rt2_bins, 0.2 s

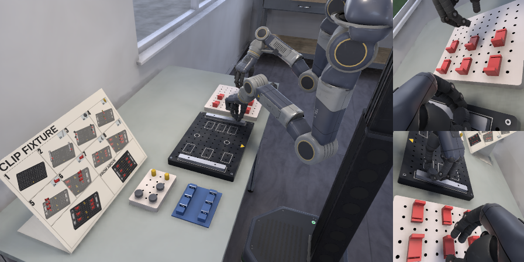R 407 -265 81, 0 0 -100, 50 87 0, 25, tips 15 27 124, 24 66 125, 7 67 125, -10 40 66, -22 39 60. L 386 -65 37, 2 -1 -100, -68 73 -2, 18, tips 15 -30 124, 24 -62 125, 6 -63 125, -10 -43 56, -22 -42 51. Base. Camera 196 962 709, 28 -76 -59, -94 -35 1

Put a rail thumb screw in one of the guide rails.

0 128 128 128 128 128 128 188 128 128 128 128 128 128 128 128 128 128 128 128 128 128 128 128 128 126 128 128 128 246 126 140 132 129 122 130 128 122 131 128 128 128 128 128 128 128 128 128
